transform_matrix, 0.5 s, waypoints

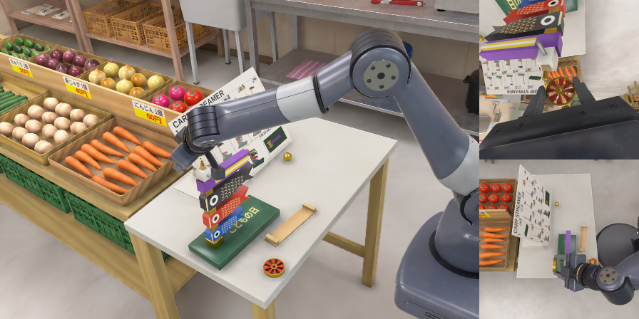R 670 219 303, 63 -26 -74, 8 96 -26, 55. Base. Camera -28 836 948, 53 -61 -59, -80 -60 -10
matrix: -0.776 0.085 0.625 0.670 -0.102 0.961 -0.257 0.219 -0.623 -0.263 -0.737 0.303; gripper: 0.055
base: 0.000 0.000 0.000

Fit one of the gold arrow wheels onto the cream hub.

matrix: -0.781 0.074 0.620 0.667 -0.107 0.962 -0.250 0.207 -0.616 -0.262 -0.743 0.265; gripper: 0.045
